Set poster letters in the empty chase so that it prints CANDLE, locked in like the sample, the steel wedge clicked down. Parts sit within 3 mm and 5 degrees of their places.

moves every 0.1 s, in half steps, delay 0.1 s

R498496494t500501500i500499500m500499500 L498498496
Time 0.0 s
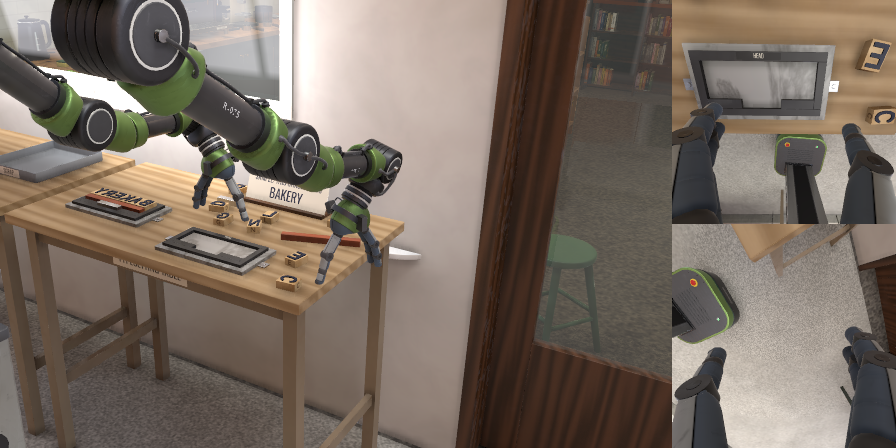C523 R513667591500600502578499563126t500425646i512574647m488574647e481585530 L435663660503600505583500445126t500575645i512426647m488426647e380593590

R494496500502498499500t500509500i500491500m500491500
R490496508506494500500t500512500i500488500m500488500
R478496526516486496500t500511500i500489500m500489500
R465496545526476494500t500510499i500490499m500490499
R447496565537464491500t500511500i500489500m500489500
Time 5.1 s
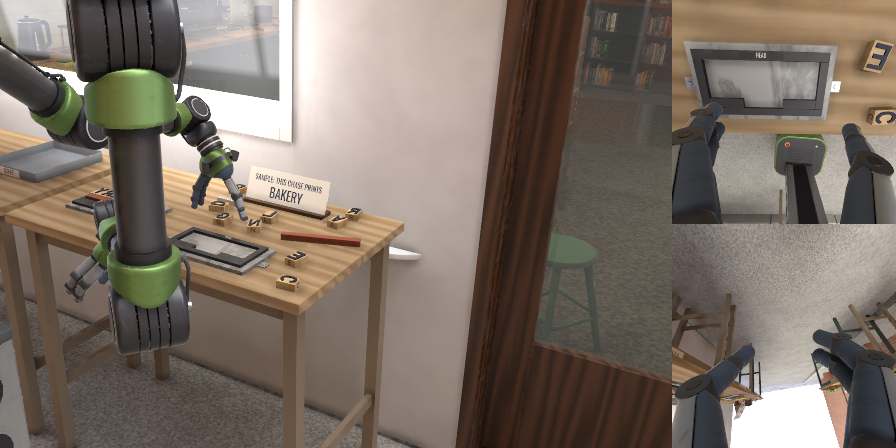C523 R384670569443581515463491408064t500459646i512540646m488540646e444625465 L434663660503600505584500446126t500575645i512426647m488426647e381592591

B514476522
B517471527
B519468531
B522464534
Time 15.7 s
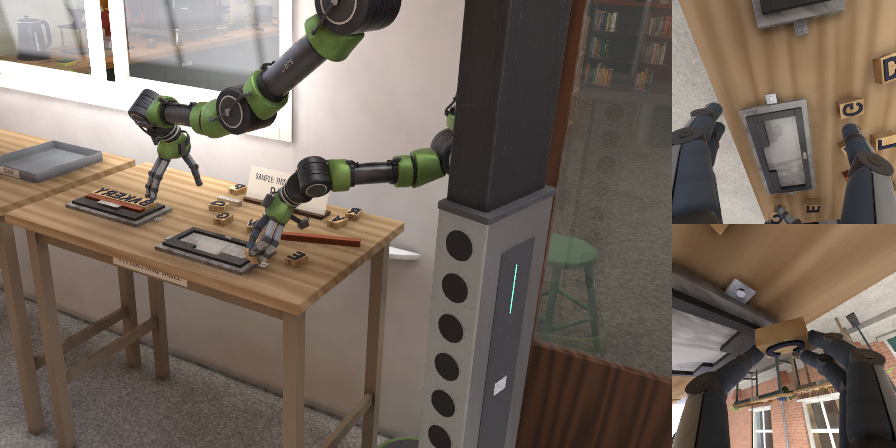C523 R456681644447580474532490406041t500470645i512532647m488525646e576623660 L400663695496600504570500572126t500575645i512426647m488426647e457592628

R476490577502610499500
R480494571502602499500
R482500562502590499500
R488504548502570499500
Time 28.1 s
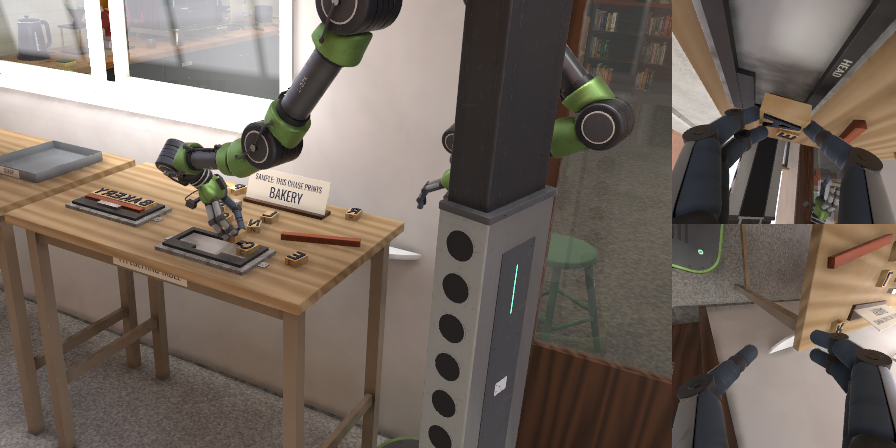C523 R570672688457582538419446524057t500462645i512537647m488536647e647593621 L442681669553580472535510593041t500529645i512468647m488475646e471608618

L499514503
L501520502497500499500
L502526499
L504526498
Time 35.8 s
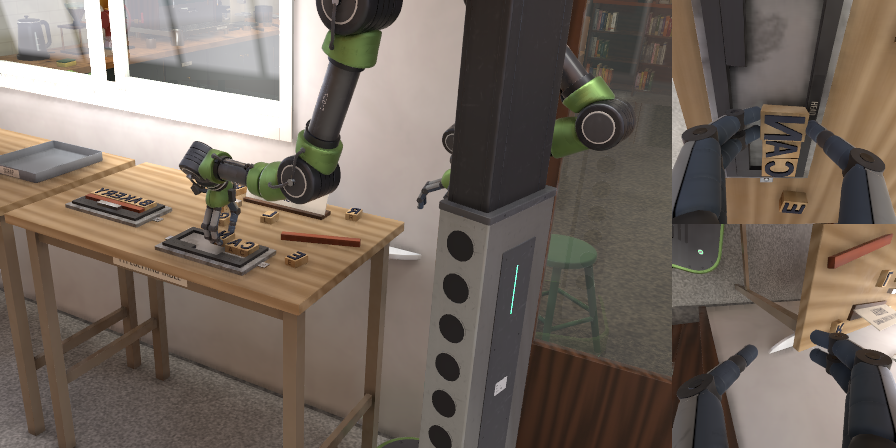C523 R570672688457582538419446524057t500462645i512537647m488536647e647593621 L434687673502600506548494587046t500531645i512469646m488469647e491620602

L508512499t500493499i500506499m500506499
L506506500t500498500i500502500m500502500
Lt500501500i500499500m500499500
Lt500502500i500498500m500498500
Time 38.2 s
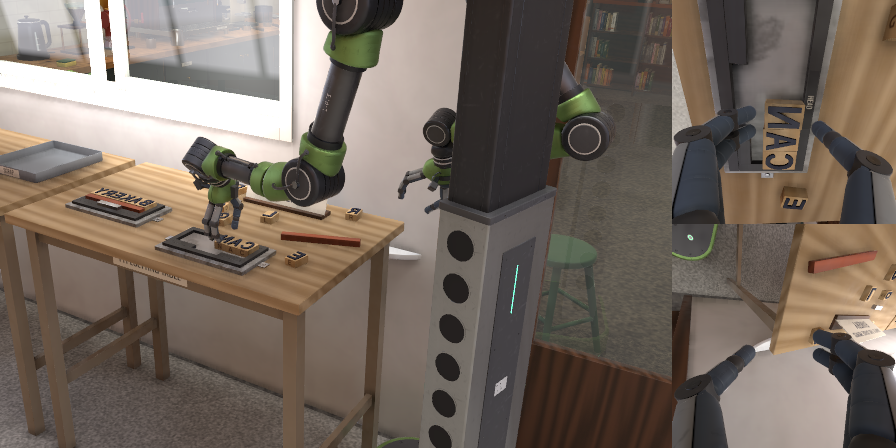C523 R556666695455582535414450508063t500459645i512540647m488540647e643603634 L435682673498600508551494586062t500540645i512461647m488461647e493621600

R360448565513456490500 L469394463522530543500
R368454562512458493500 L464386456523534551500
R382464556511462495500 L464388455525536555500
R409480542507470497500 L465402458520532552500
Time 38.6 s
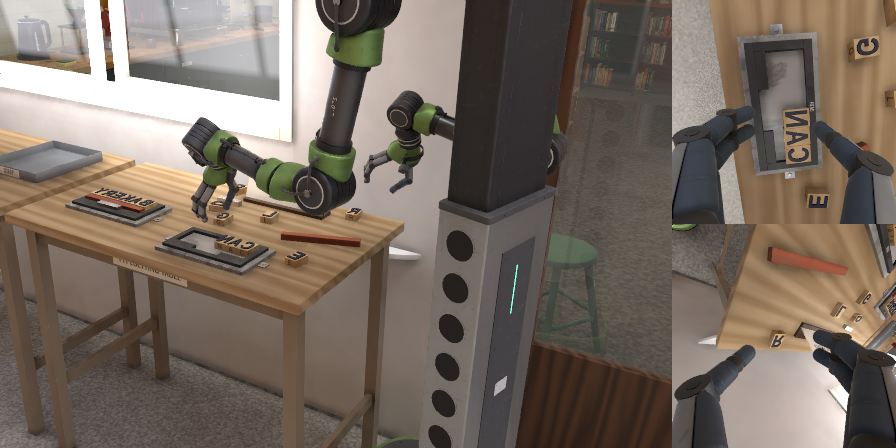C523 R533658706451582529413455483063t500459645i512540647m488540647e623617647 L429665668477595522565498576064t500541645i512460647m488460647e499623594

R439494530506478498500 L470422465516526548500
R468500516 L478450474511520537500
L486474482508512525500
L494490490504508514500
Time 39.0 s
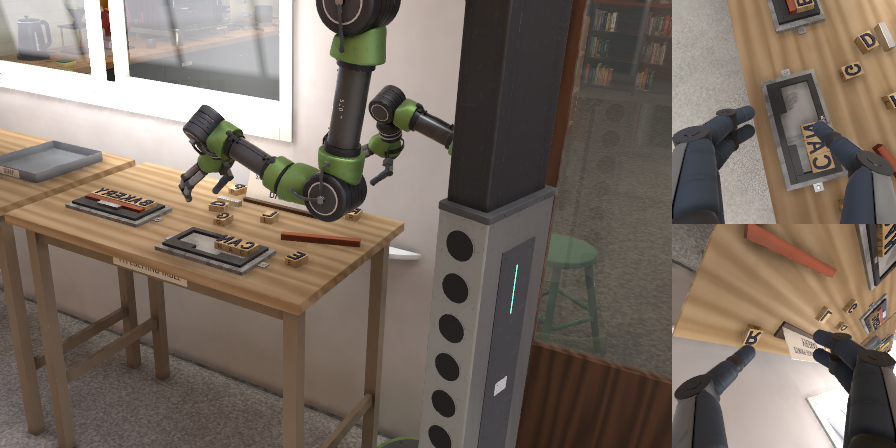C523 R522656710449582526415457471063t500459645i512540647m488540647e611622653 L423653663459584535575509565064t500541645i512460647m488460647e505624589

hold
hold
hold
hold
hold
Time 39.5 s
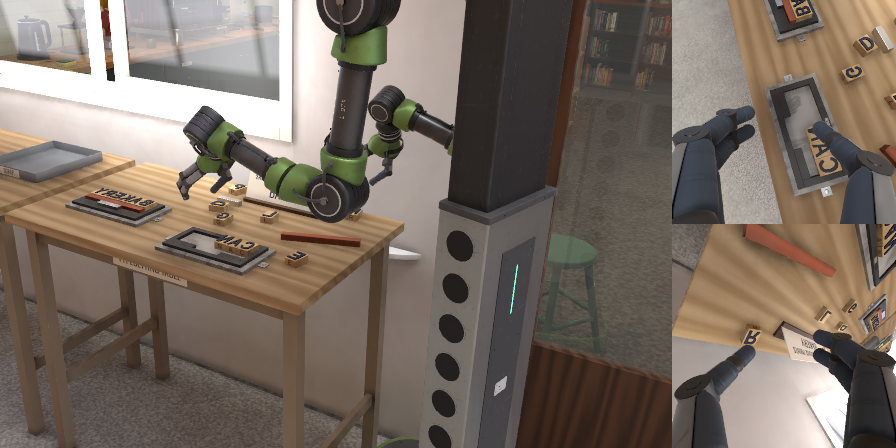C523 R522657711449582526415457471063t500459645i512540647m488540647e611622653 L422652662456582537576512564064t500541645i512460647m488460647e506624588

hold
R506498498
hold
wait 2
R502500499
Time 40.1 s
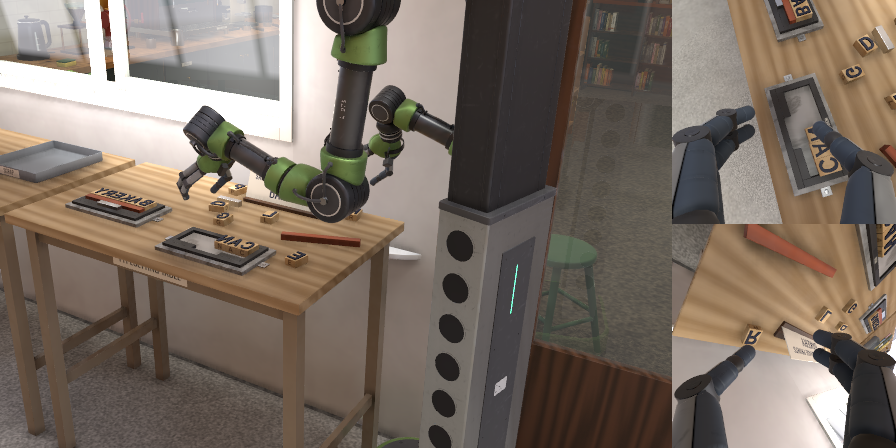C523 R523656710449582526415457471063t500459645i512540647m488540647e611622653 L422652662456582537576512564064t500541645i512460647m488460647e506624588

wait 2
B499502499
B498507497
B498509495
B499506497
R498498496 B500502499
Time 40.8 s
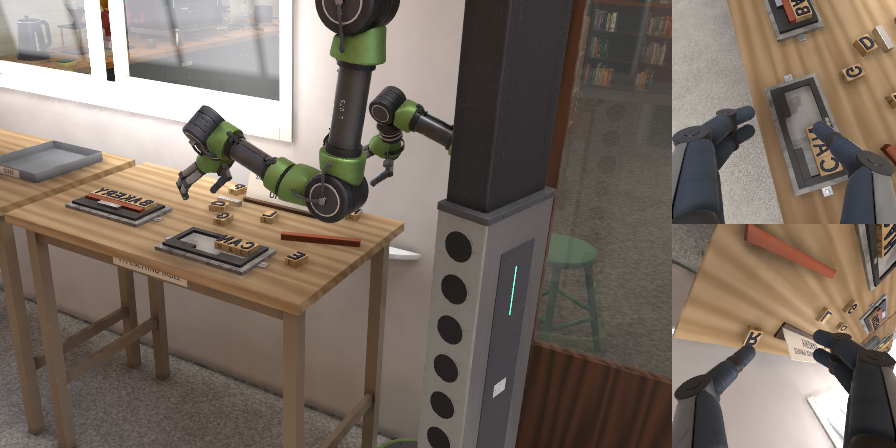C523 R523657709449582526415456471063t500459645i512540647m488540647e611622650 L422652661456582537577512563064t500541645i512460647m488460647e505624587

B500501500
B499502499
B499503498
B499504498
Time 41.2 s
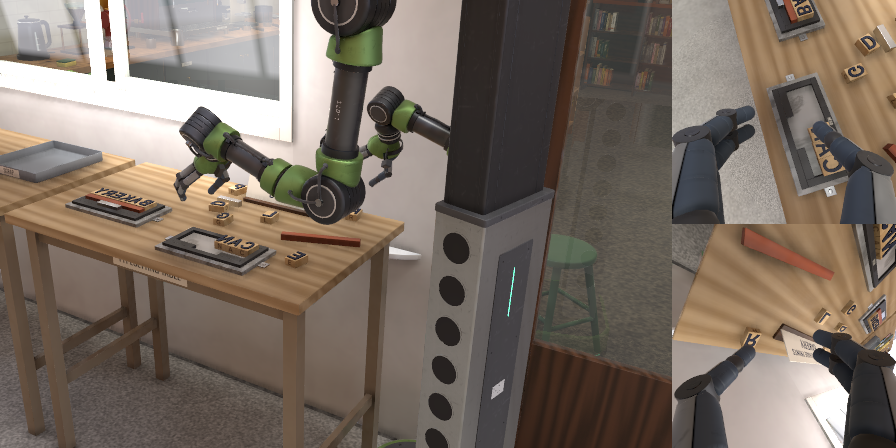C523 R522657708450582526415457472063t500459645i512540647m488540647e610622649 L421652661457582538577512563064t500541645i512460647m488460647e504624586

B499505497
B499506497
B499507497
B498508497
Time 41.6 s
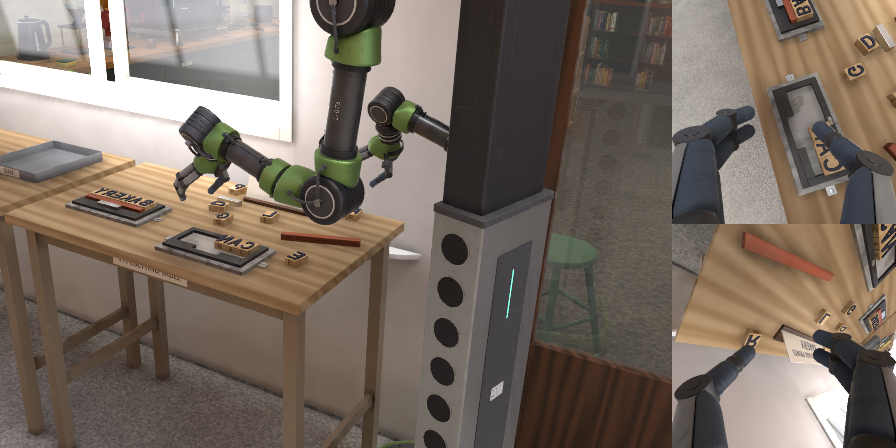C523 R522656707450582527414457472063t500459645i512540647m488540647e609622647 L421652660457582538577512562064t500541645i512460647m488460647e503624585

B498508496
B498508495
B498509495
B497510495
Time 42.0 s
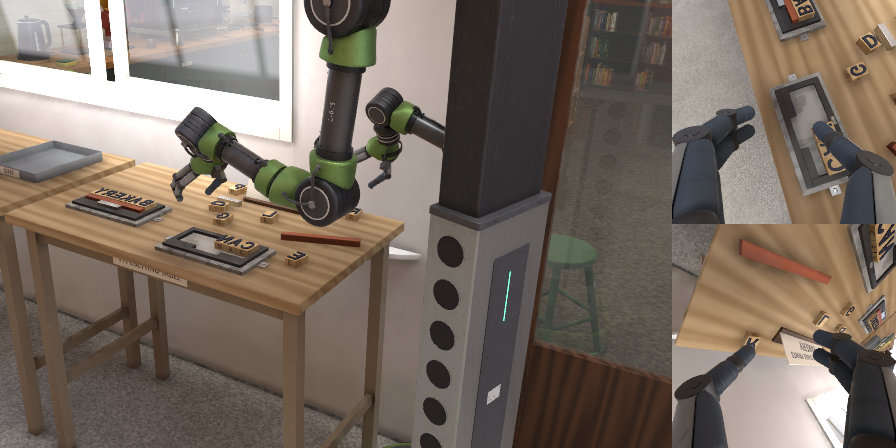C523 R521657704450582527414457473063t500459645i512540647m488540647e608622644 L419652659457582538578512561064t500541645i512460647m488460647e501624583

B498510495
B498510495
B498511495
B497511494
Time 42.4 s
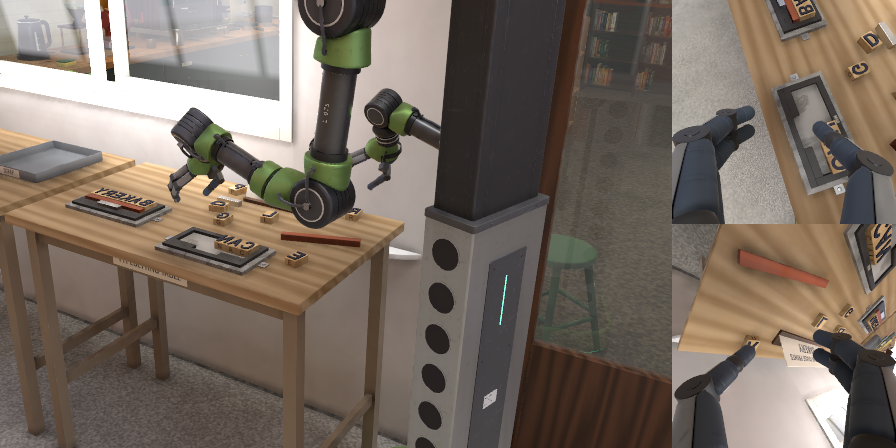C523 R520656701450582528414457474063t500459645i512540647m488540647e606622640 L418652657458582539579512560064t500541645i512460647m488460647e499624580

B497511494
B497511495
B498511495
B498510495
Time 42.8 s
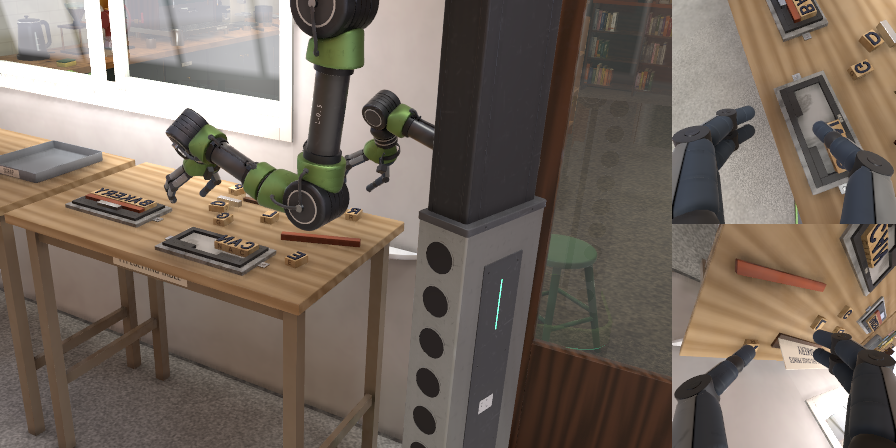C523 R519657698451582529413457476063t500459645i512540647m488540647e604622635 L416652656458582540580512559064t500541645i512460647m488460647e496624577

B498510494
B497510495
B498510495
B498509496
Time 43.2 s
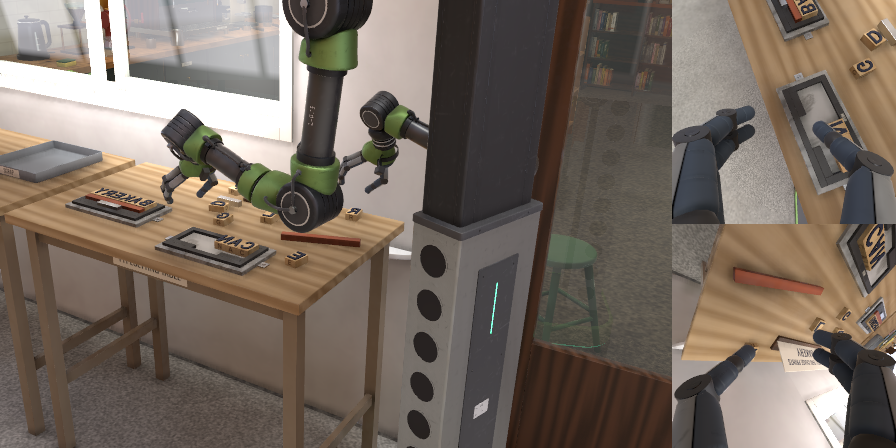C523 R518657695451582530413457477063t500459645i512540647m488540647e602622630 L415652654459582540581512558064t500541645i512460647m488460647e493624574

B498508496
B498508496
B498507496
B498507496
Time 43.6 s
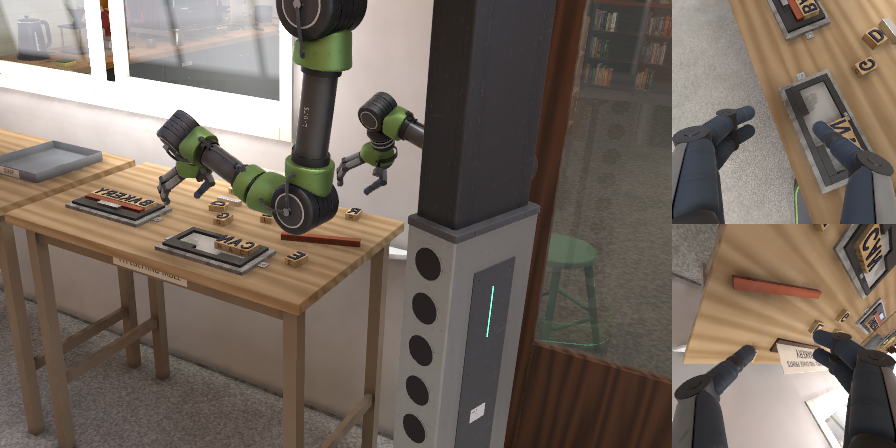C523 R518656692452582530413457478063t500459645i512540647m488540647e600622627 L413652653460582541581512557064t500541645i512460647m488460647e490624572

B499506497
B499505498
B499504498
hold
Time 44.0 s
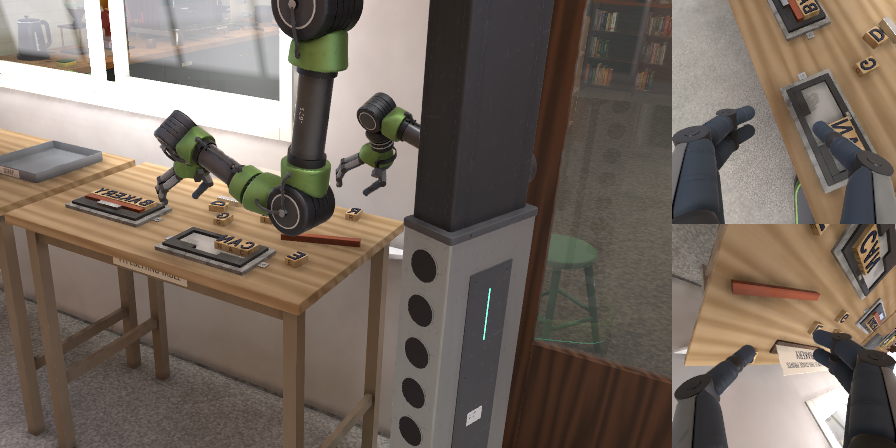C523 R517656691452582531412457479063t500459645i512540647m488540647e599622624 L412652652460582541582512556064t500541645i512460647m488460647e489624570

B500502499
hold
hold
hold
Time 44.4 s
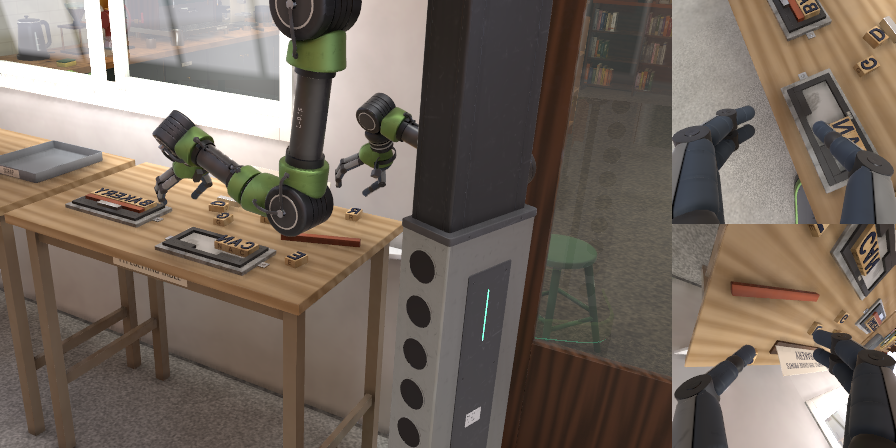C523 R517657690452582531412457479063t500459645i512540647m488540647e599622623 L412652652460582541582512556064t500541645i512460647m488460647e488624570

hold
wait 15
B499503500
B499506500
B498508500
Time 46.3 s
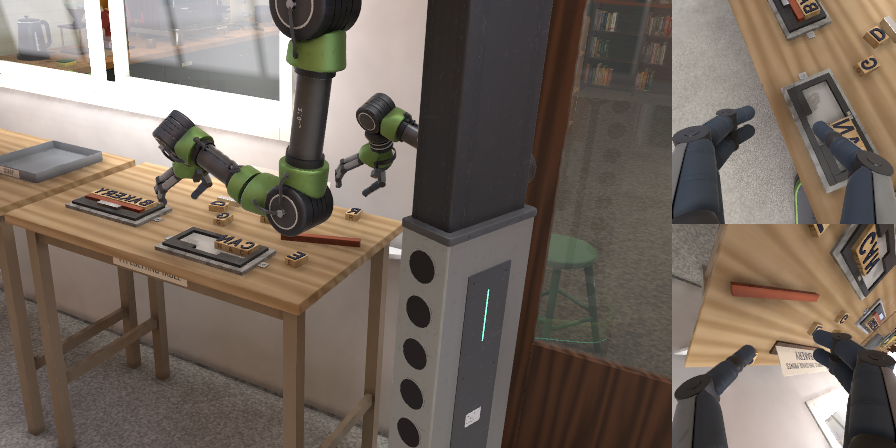C523 R517657690452582531412456479063t500459645i512540647m488540647e599622623 L412652651460582541582512556064t500541645i512460647m488460647e488624570

B499507500
B499506501
hold
hold
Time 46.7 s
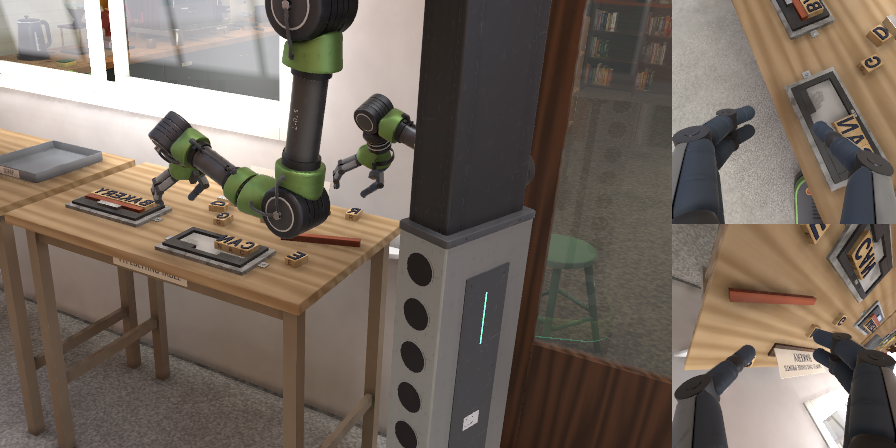C523 R515656687452582531412457479063t500459645i512540647m488540647e597622621 L410652649460582541582512556064t500541645i512460647m488460647e486624567

hold
B502495500
B503489500
hold
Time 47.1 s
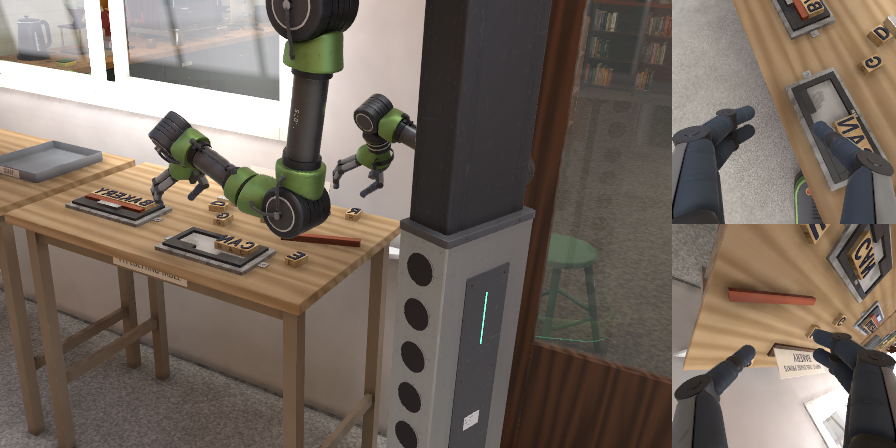C523 R515656688452582531412457479063t500459645i512540647m488540647e597622621 L411652649460582541582512556064t500541645i512460647m488460647e487624567

hold
hold
hold
hold
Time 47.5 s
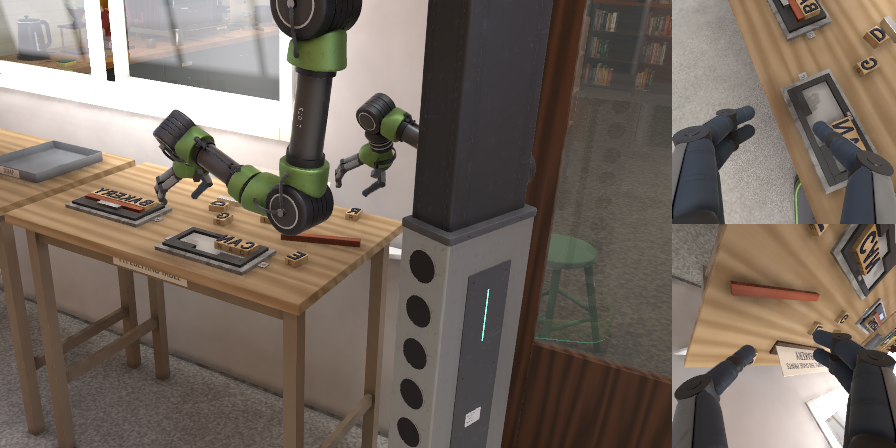C523 R517657690452582530412456479063t500459645i512540647m488540647e598622623 L412652652460582541582512556064t500541645i512460647m488460647e488624569

hold
hold
hold
hold
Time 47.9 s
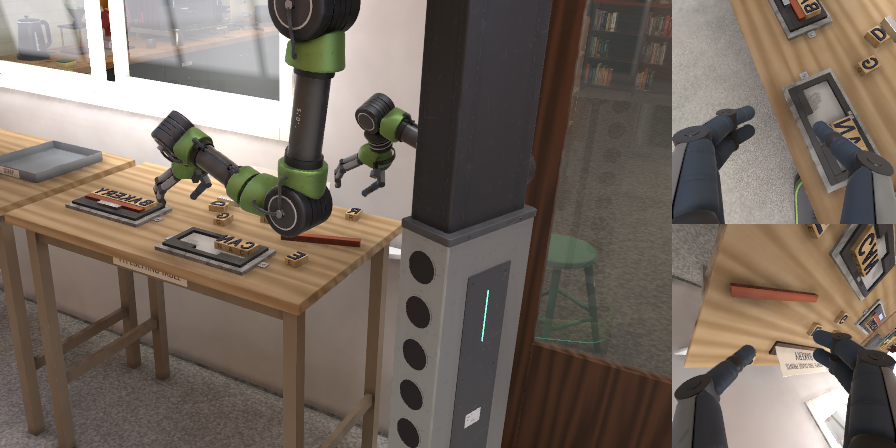C523 R516657689452582531412457479063t500459645i512540647m488540647e598622623 L412652651460582541582512556064t500541645i512460647m488460647e488624569

hold
hold
hold
hold
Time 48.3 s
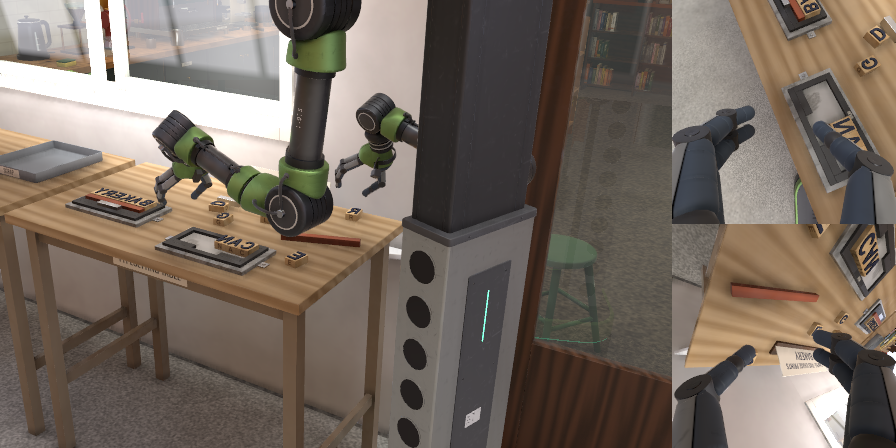C523 R517657690452582531412457479063t500459645i512540647m488540647e599622623 L412652651460582541582512556064t500541645i512460647m488460647e488624569

hold
hold
B499501500
B496505499
B491511497
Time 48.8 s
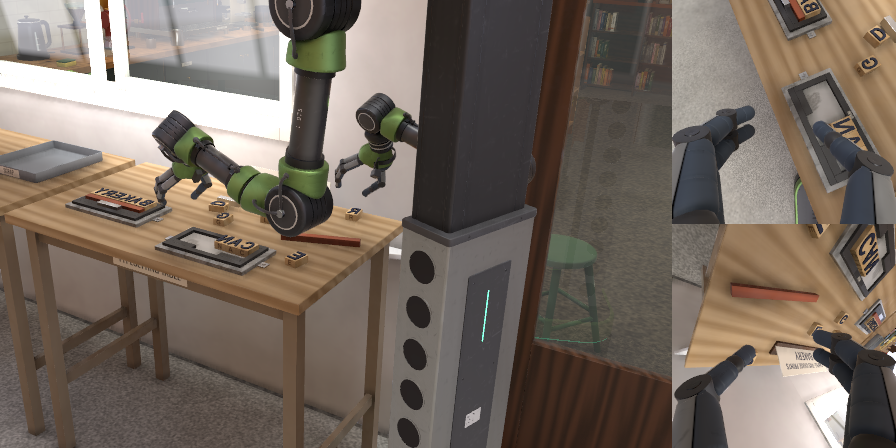C523 R516657689452582531412457479063t500459645i512540647m488540647e599622623 L412652651460582541582512556064t500541645i512460647m488460647e488624569

B486518496
B480524495
B475530494
B471535492
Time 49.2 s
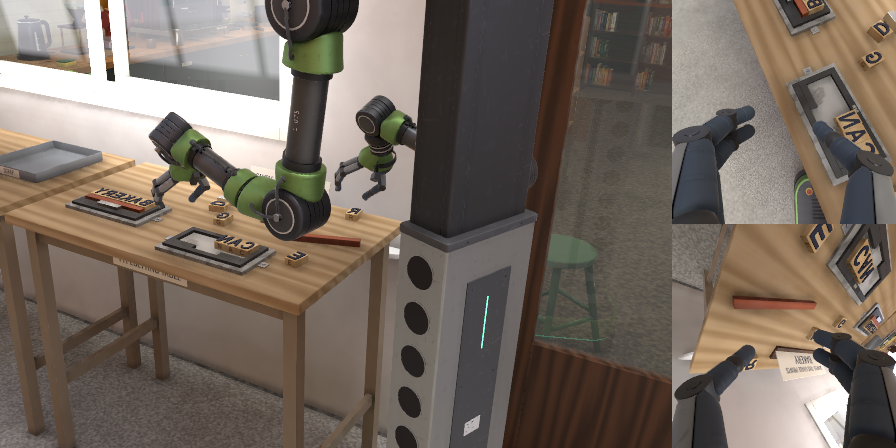C523 R516657682452582531412456480063t500459645i512540647m488540647e598622614 L411652645460582542583512555064t500541645i512460647m488460647e486624561

B468540491
B464545490
B461548490
B458551489
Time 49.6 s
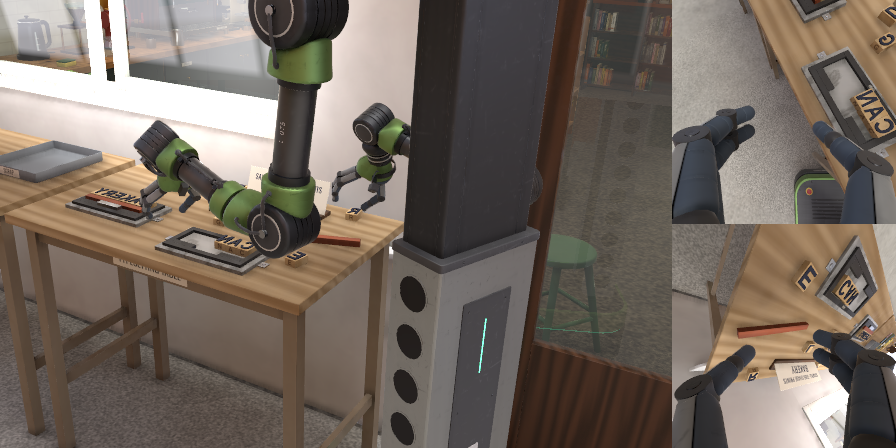C523 R515657661453582532412456482063t500459645i512540647m488540647e594622592 L409652627461582543584512553064t500541645i512460647m488460647e482624542

B456554488
B455556488
B454557488
B454557488
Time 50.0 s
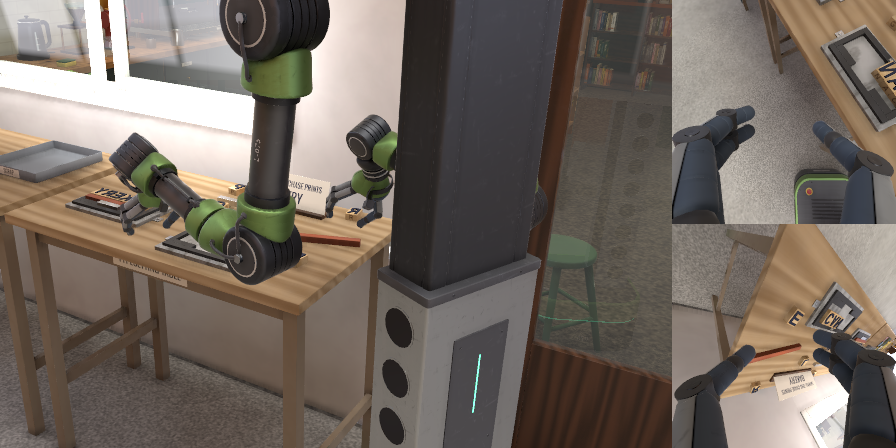C523 R511656634454582534411456485063t500459645i512540647m488540647e589622562 L404652603463582544586512550064t500541645i512460647m488460647e474624516

B454557487
B455555488
B456553488
B459551489
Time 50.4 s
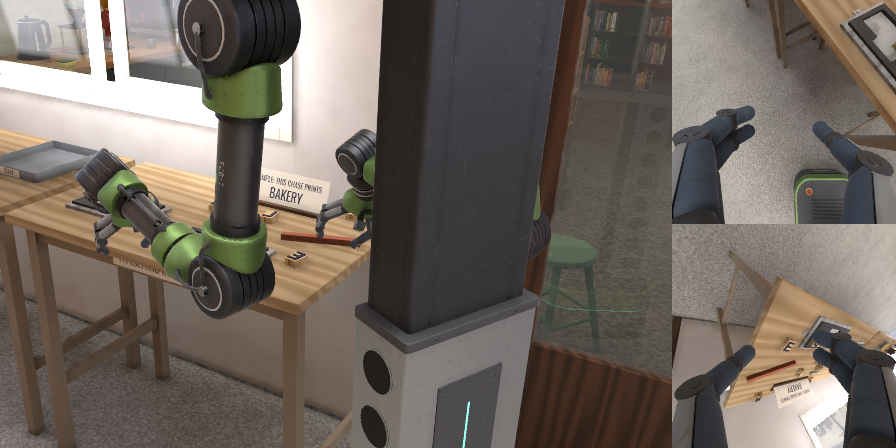C523 R507656605456582536411457489063t500459645i512540647m488540647e581622530 L399652578465582545588512547064t500541645i512460647m488460647e466624489

B462548490
B465544491
B468539491
B472534492
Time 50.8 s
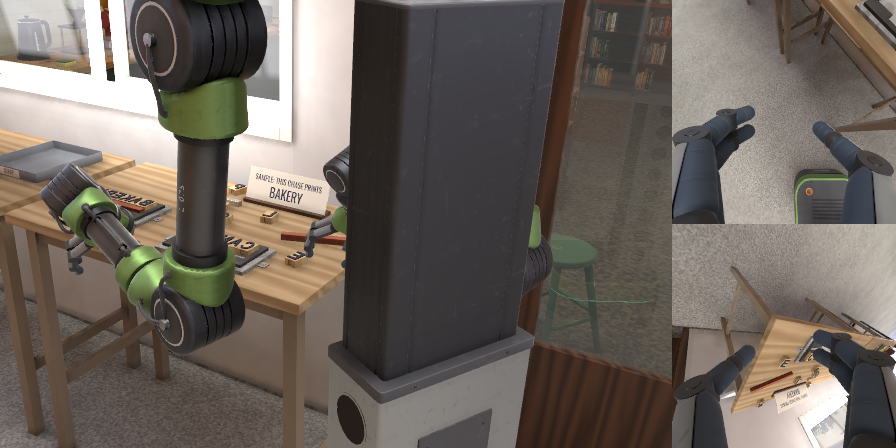C523 R502656580457582537410457491063t500459645i512540647m488540647e575622504 L393652557466582547589512544064t500541645i512460647m488460647e458624466

B476529494
B481523495
B486517496
B491510498
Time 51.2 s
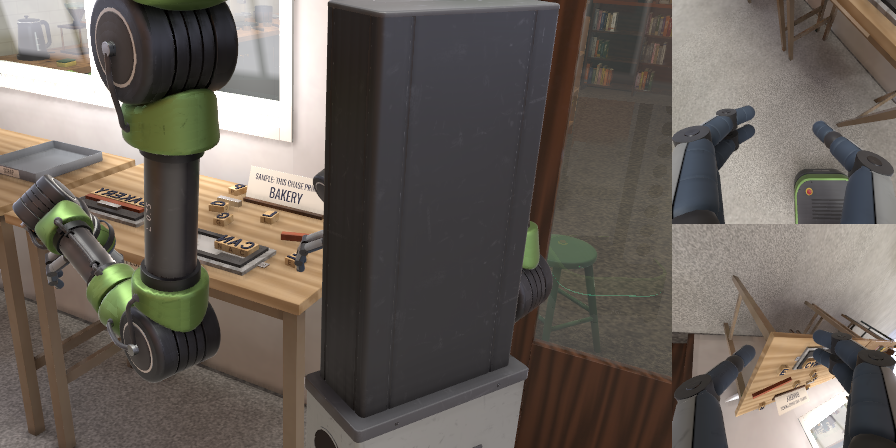C523 R499656565457582538410457493063t500459645i512540647m488540647e570622487 L390652543467582547590512542064t500541645i512460647m488460647e452624451

B496505499
B502502498
B508504495
B513507492
